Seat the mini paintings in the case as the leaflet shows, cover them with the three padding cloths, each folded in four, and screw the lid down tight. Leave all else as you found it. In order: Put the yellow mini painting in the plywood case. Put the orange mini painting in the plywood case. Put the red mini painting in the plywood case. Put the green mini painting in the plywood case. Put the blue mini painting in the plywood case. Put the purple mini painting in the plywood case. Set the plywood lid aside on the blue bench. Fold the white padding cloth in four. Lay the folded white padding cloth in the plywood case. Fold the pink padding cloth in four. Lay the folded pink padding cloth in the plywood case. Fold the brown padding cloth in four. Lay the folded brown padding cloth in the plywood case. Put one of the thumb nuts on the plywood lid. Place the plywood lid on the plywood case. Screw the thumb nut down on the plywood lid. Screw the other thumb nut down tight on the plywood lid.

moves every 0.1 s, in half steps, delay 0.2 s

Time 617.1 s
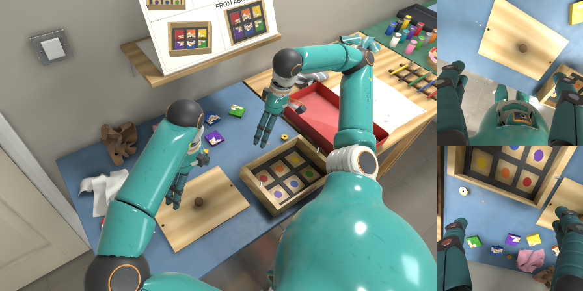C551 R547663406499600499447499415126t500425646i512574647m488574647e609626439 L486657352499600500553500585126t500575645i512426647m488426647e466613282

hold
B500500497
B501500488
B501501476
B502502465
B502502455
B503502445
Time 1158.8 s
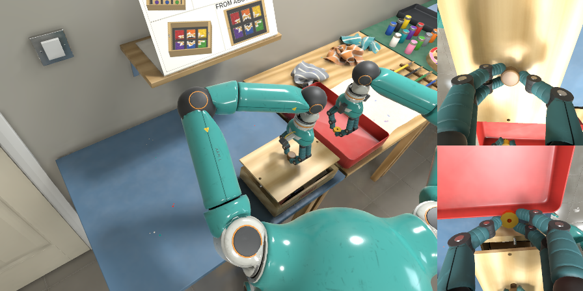C551 R611681422500600499556499417017t500480646i512516646m488512647e674641390 L564681393500600500444500583018t500520645i512486646m488485646e491619381

hold
hold
hold
L502502501
L504504501497500501500
L504506501
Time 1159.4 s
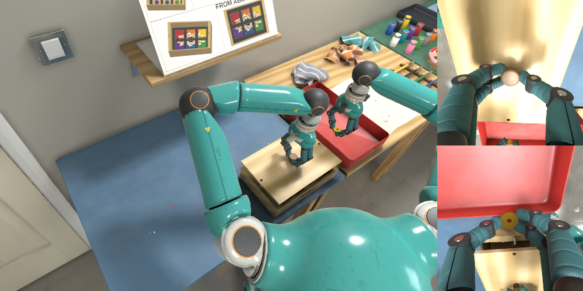C551 R611681422500600499556499417017t500480646i512516646m488512647e674641390 L565681391500600500444500583018t500520645i512486646m488485646e491619381

L504506501497502501500i500511496
L504504501
L504504501
hold
hold
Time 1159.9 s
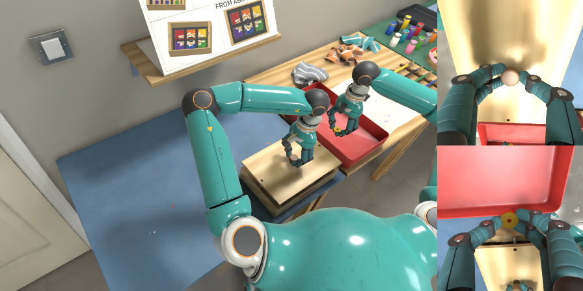C551 R611681422500600499556499417017t500480646i512516646m488512647e674641390 L566683392499600498445501583018t500520645i512486646m488485646e493620382

hold
hold
L499498497
L499502497500502500500
L500504500
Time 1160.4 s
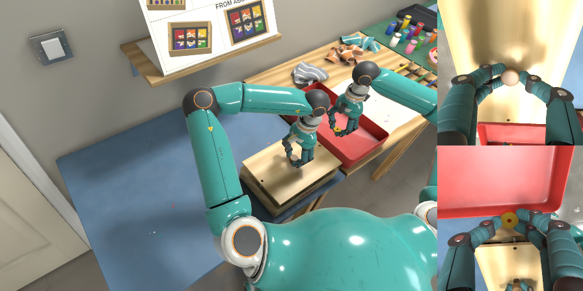C551 R611681422500600499556499417017t500480646i512516646m488512647e674641390 L566683392499600498445501583018t500520645i512486646m488485646e493620382

L500506500
L500506500
L500508500
L500508500
L500506500
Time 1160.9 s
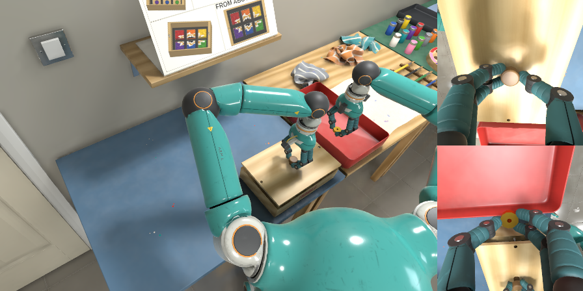C551 R611681422500600499556499417017t500480646i512516646m488512647e674641390 L566685392499600498446501584018t500520645i512486646m488485646e493621382

L500506500
L500506500
L500506500
L501506498
L501506498
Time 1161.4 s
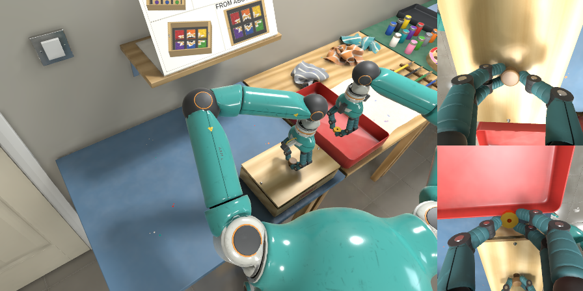C551 R611681422500600499556499417017t500480646i512516646m488512647e674641390 L566687392499600498446501584018t500520645i512486646m488485646e493622383

L500506500
L500506500
L500506500
L500508500
hold
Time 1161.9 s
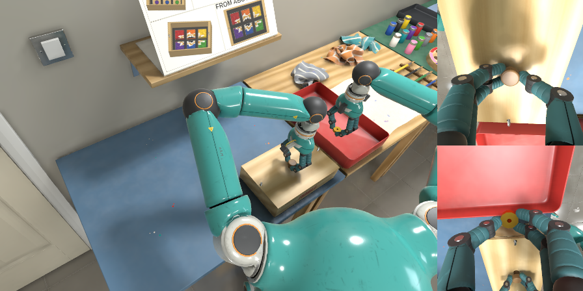C551 R611681422500600499556499417017t500480646i512516646m488512647e674641390 L566689391499600498446501584018t500520645i512486646m488485646e493623383

L500498500
hold
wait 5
L500502500499500502500
L500504500
hold
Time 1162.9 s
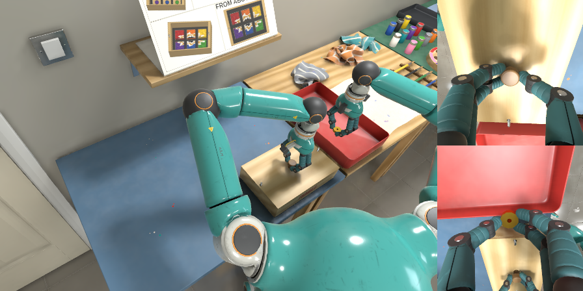C551 R611681422500600499556499417017t500480646i512516646m488512647e674641390 L566689392499600498446501584018t500520645i512486646m488485646e493623384

L500504500
L500506500499500502500
hold
hold
hold
hold
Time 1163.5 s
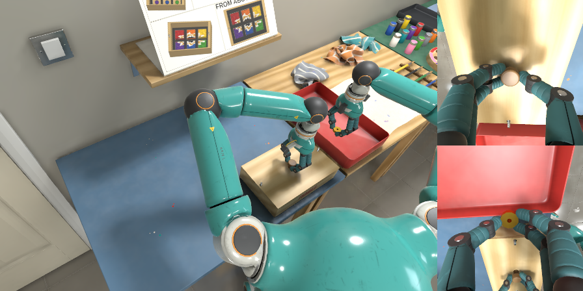C551 R611681422500600499556499417017t500480646i512516646m488512647e674641390 L566690392498600498446501584018t500520645i512486646m488485646e494623384

L500504500
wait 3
R492500493 Lt500482492i500510496
R484502486502500501500
R476502478
R471504475502500501500 L500506500
R468506471
R467508473
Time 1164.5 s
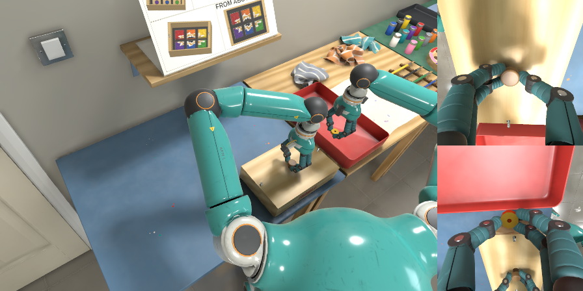C551 R608682419500600500556500417017t500480646i512516646m488512647e673641390 L566690392498600498446501584018t500520644i512485646m488485646e494623384

R469508474
R471508475
R473510480
R476510483
R482510485
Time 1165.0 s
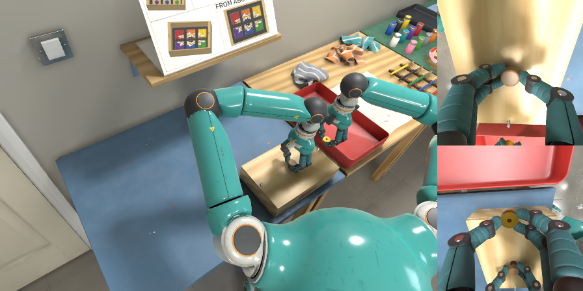C551 R599684412500600501556501417017t500480646i512516646m488512647e668642393 L566690392498600498446501584018t500520644i512485646m488485646e494623384

R487508489
hold
hold
R500500500
hold
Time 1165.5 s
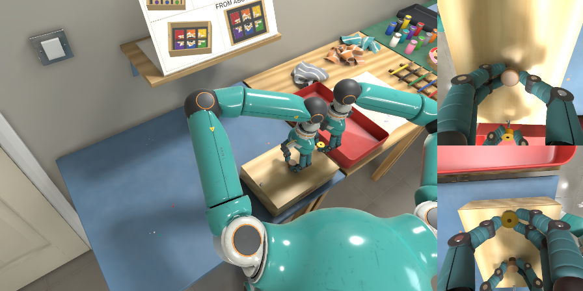C551 R595686408500600501556501417017t500480646i512516646m488512647e665643395 L566690392498600498446501584018t500520644i512485646m488485646e494623384

R500500500502500501500
R497502501
R497504501502500501500
hold
hold
R499502502
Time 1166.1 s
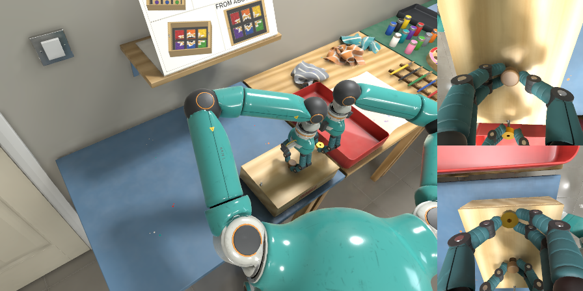C551 R594687408500600502556502417017t500480646i512516646m488512647e665643395 L566690392498600498446501584018t500520644i512485646m488485646e494623384

R499504502
R500504500e501494498
R500504500
R502504501
R502506501
R500506500
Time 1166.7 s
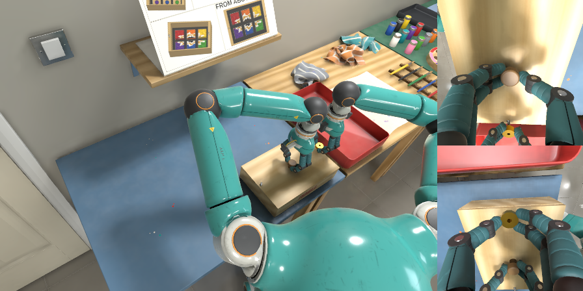C551 R594687408500600502556502417017t500480646i512516646m488512647e666642395 L566690392498600498446501584018t500520644i512485646m488485646e494623384

R499506502 L500504500
hold
R500504500
L500506500
R500502500
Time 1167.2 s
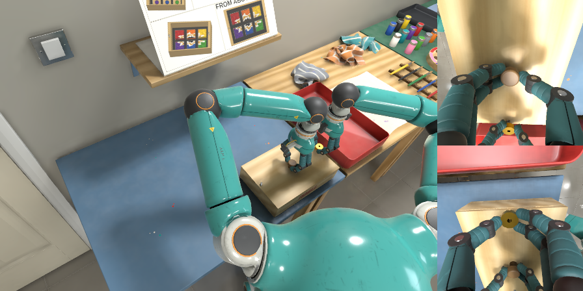C551 R594689409500600502556502417017t500480646i512516646m488512647e666643395 L566690392498600498446501584018t500520644i512485646m488485646e494623384

hold
hold
hold
R500502500
hold
R500504500
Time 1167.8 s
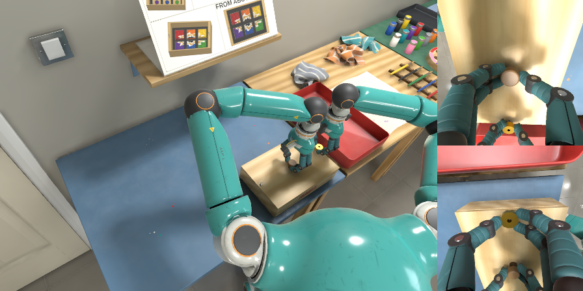C551 R594689409500600502556502417017t500480646i512516646m488512647e666643395 L566690392498600498446501584018t500520644i512485646m488485646e494623384

Li500510498m500516494
R500504500i500493498
Rt500509497i500492498m500493498
R500500500t500508497i500493498m500494498
Rt500509497i500492498
Rm500494497
hold
hold
hold
Rt500508497i500495498m500494498
Rt500506498i500496499m500495499
Rm500496499
Rt500505498i500496499
hold
hold
Ri500497499
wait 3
Rt500505499
Lt500483493i500510496
hold
hold
R499500502500504500500
R500500500500516500500
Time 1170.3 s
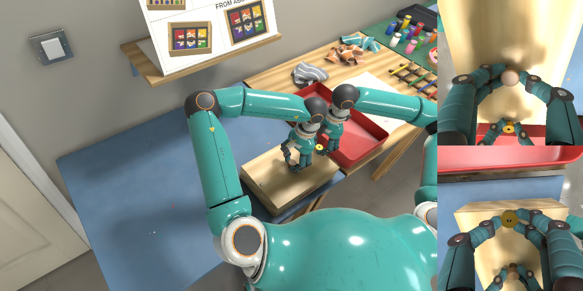C551 R594690409500600502556502417018t500479646i512517646m488512647e666644395 L566690392498600498446501584018t500520644i512485646m488485646e494623384

R500502500500526500500
R500502500499530502500
R500500500499530502500
R500500500500530500500
R500502500500530500500
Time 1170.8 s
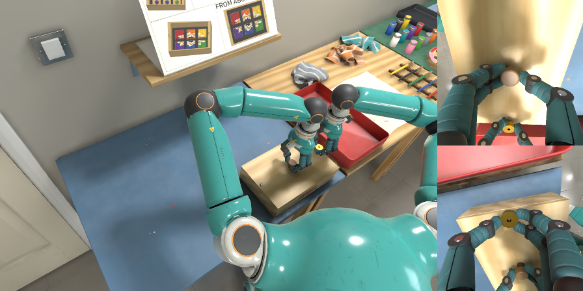C551 R594690409500600502541502409018t500479646i512516646m488512647e666643395 L566690392498600498446501584018t500520644i512485646m488485646e494623384

R502502501500530500500
R502500501500530500500
R500502500500530500500t500506498i500497499
R500502500499530502500t500507498i500496499
R500500500499530502500t500507497m500495498
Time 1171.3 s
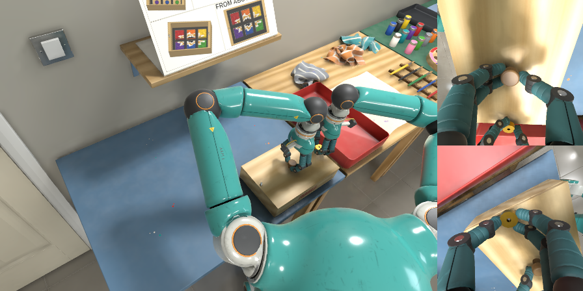C551 R594690409500600502513502401017t500479646i512516646m488511647e666643395 L566690392498600498446501584018t500520644i512485646m488485646e494623384

R502500501498530499500
R500502500498530499500
R500502500500530500500
R500500500500530500500
R499500502500530500500
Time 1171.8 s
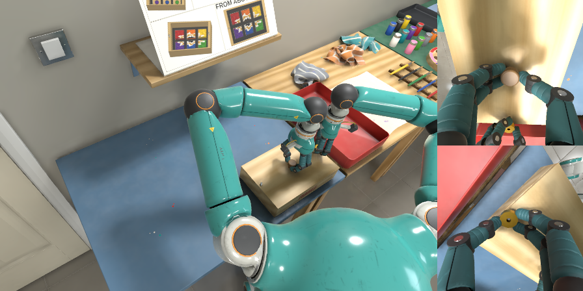C551 R594690409500600502484502401017t500479645i512516646m488511646e666643395 L566690392498600498446501584018t500520644i512485646m488485646e494623384

R499500502499530502500
R500500500499526502500
R500500500500516500500
hold
hold
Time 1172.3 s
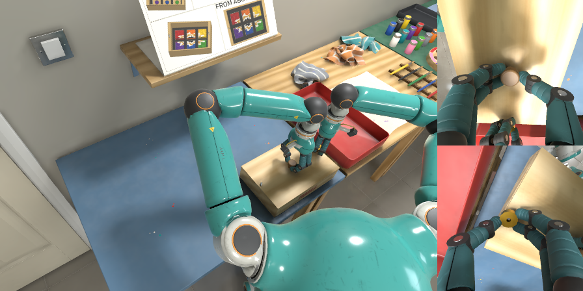C551 R594690409499600502458501409017t500479645i512516646m488511646e666642394 L566690392498600498446501584018t500520644i512485646m488485646e494623384

R500500500500508500500
R500500500499538502500
R499500502499566502500
R501500503499576502500
R499500502499578502500
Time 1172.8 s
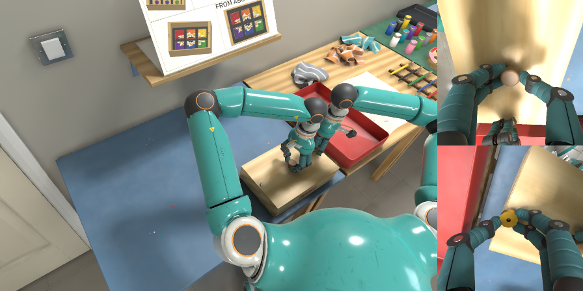C551 R594690409499600502444501417017t500479645i512516646m488511646e666642394 L566690392498600498446501584018t500520644i512485646m488485646e494623384

R500500500499578502500
R500500500499578502500
R502500501499578502500 L500504500
R502500501499578502500
R500500500499578502500
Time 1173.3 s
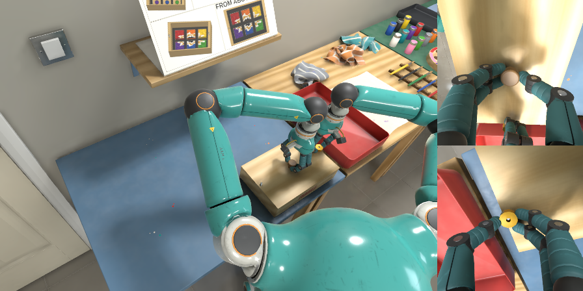C551 R594690410499600502403500476017t500479645i512515646m488510646e666641394 L566690392498600498446501584018t500520644i512485646m488485646e494623384

R500500500499578502500
R500500500499578502500
R501500498499578502500
R501500498499576502500
R501500498499576502500 L500506500
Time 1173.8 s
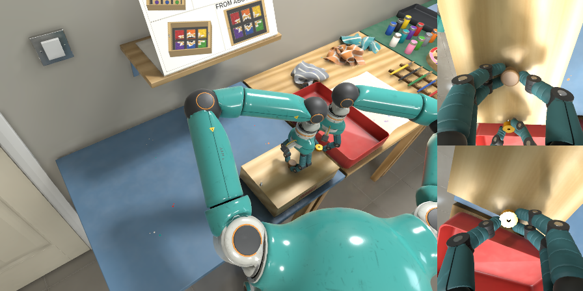C551 R595690410499600502413498549017t500479645i512515646m488510646e667640394 L566690392498600498446501584018t500520644i512485646m488485646e494623384

R499500497499578502500
R499500497499578502500
R501500498499578502500
R500500500499578502500
R498500499499578502500
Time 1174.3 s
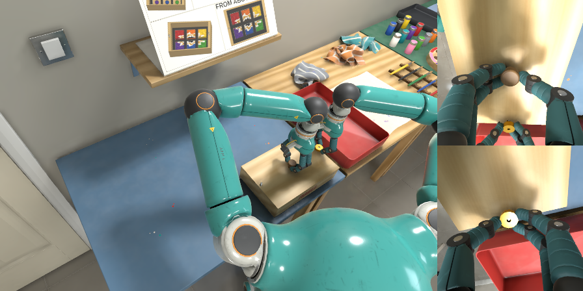C551 R596690410499600502468498595017t500479645i512516646m488511646e667639393 L566690392498600498446501584018t500520644i512485646m488485646e494623384

R501500498499578502500
R501500498499578502500
R500500500499578502500
R498500499499578502500
R501500498500578500500
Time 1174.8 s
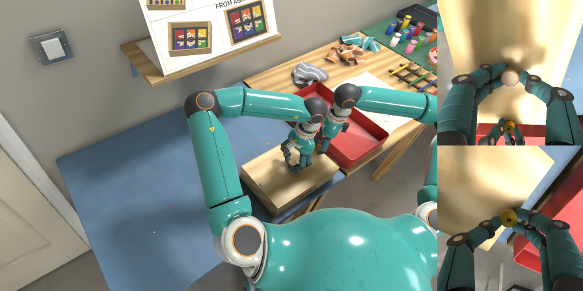C551 R596690409499600501541499591017t500480645i512516646m488511646e668637392 L566690392498600498446501584018t500520644i512485646m488485646e494623384

R501500498500576500500
R498500499499576502500
R500500500499568502500i500495498m500498499
R500500500500540500500
hold
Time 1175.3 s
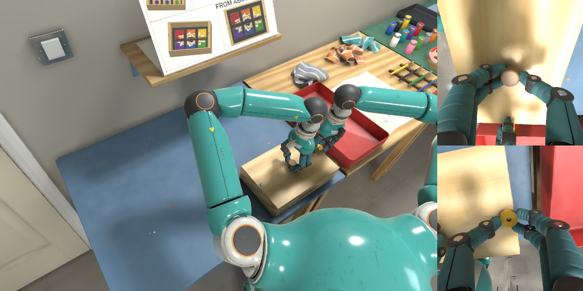C551 R596690408499600501592500540016t500480645i512516646m488510646e668636392 L566690392498600498446501584018t500520644i512485646m488485646e494623384

hold
Rt500506499i500496499
R500500500t500503500i500498500m500499500
Rt500499500i500501500m500501500
Rt500498500i500502500m500502500
Rt500497500i500503500m500503500
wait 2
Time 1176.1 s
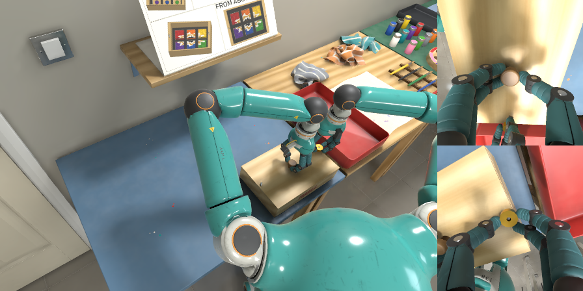C551 R596690408499600502597500524020t500478646i512517647m488511646e668635392 L566690392498600498446501584018t500520644i512485646m488485646e494623384

Rt500501500i500502500m500507500
Rt500502500m500507500
hold
Rm500504500
Rm500502500
hold
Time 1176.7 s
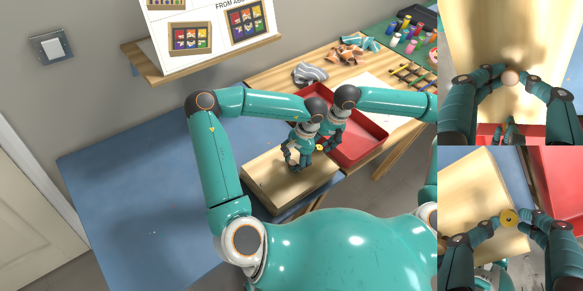C551 R596690408499600502597500524025t500478646i512520647m488520646e668635392 L566690392498600498446501584018t500520644i512485646m488485646e494623384

hold
R499500502500482500500
R499500504500456500500
R499502504501444498500
R499502502501440498500
R499500502500440500500
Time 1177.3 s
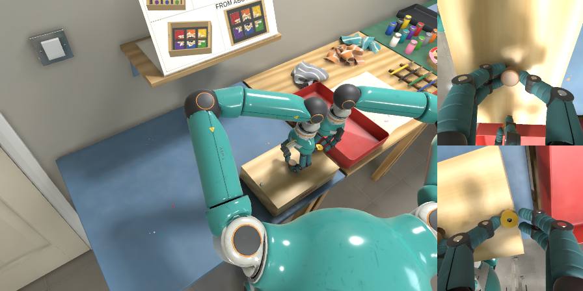C551 R595690408499600502590500544026t500478646i512521647m488521646e668636392 L566690392498600498446501584018t500520644i512485646m488485646e494623384

R497500501500440500500
R497500501501440498500
R499500502501440498500
R499500502499440497500
R500500500498440499500
